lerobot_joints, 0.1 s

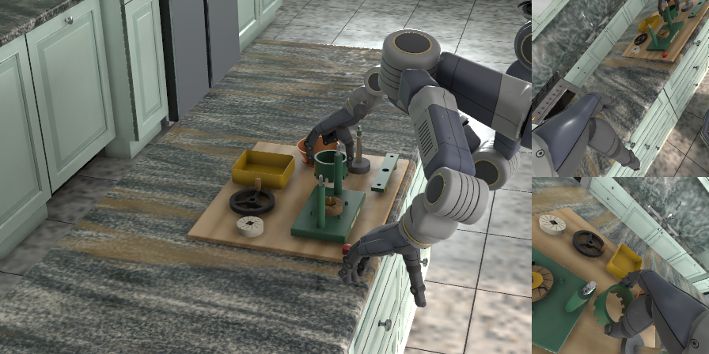R joints 31 20 -5 94 11 -79 -14, 507 -374 959, -1 1 -100, 98 -18 -1, 70, tips 15 3 125, 24 88 125, 6 89 125, -10 43 56, -22 42 51. L joints -21 100 102 122 -66 -101 -135, 369 289 1084, 0 0 -100, -82 57 0, 96, tips 15 12 123, 21 -105 124, 4 -106 125, -13 -107 122, -28 -104 102. Torso joints 696. Base. Camera 384 1392 1865, 14 -87 -47, -99 -14 -3
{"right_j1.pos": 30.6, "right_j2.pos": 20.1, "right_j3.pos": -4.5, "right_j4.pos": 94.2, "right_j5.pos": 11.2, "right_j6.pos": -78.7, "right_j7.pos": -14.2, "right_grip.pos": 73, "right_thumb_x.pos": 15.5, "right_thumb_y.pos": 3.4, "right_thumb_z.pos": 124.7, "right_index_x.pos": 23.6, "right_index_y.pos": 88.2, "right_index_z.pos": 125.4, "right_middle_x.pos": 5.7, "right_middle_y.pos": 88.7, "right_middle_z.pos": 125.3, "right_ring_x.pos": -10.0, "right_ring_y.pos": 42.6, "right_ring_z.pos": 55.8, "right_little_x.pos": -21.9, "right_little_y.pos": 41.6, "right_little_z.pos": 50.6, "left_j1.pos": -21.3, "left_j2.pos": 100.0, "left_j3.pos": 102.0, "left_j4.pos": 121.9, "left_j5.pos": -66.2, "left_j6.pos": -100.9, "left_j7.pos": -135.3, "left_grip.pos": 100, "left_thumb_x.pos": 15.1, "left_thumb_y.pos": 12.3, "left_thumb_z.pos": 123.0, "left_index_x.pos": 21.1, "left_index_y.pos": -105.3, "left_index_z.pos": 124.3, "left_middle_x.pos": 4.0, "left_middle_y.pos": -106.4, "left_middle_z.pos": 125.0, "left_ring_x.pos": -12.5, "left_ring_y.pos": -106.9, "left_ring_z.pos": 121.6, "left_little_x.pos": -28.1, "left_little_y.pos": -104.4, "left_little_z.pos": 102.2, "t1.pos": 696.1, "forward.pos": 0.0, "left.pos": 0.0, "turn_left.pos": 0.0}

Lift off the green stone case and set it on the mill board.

{"right_j1.pos": 32.2, "right_j2.pos": 17.2, "right_j3.pos": -3.6, "right_j4.pos": 93.5, "right_j5.pos": 12.2, "right_j6.pos": -75.7, "right_j7.pos": -17.4, "right_grip.pos": 58, "right_thumb_x.pos": 16.5, "right_thumb_y.pos": 30.4, "right_thumb_z.pos": 122.7, "right_index_x.pos": 22.6, "right_index_y.pos": 76.3, "right_index_z.pos": 125.4, "right_middle_x.pos": 5.8, "right_middle_y.pos": 74.7, "right_middle_z.pos": 123.8, "right_ring_x.pos": -10.5, "right_ring_y.pos": 42.1, "right_ring_z.pos": 56.4, "right_little_x.pos": -21.4, "right_little_y.pos": 41.4, "right_little_z.pos": 50.9, "left_j1.pos": -21.3, "left_j2.pos": 100.0, "left_j3.pos": 102.0, "left_j4.pos": 121.8, "left_j5.pos": -66.2, "left_j6.pos": -100.9, "left_j7.pos": -135.3, "left_grip.pos": 100, "left_thumb_x.pos": 15.1, "left_thumb_y.pos": 12.0, "left_thumb_z.pos": 123.1, "left_index_x.pos": 21.1, "left_index_y.pos": -105.7, "left_index_z.pos": 124.2, "left_middle_x.pos": 4.0, "left_middle_y.pos": -106.4, "left_middle_z.pos": 125.0, "left_ring_x.pos": -12.5, "left_ring_y.pos": -106.9, "left_ring_z.pos": 121.6, "left_little_x.pos": -28.1, "left_little_y.pos": -104.4, "left_little_z.pos": 102.2, "t1.pos": 696.2, "forward.pos": 0.1, "left.pos": 0.0, "turn_left.pos": 0.0}
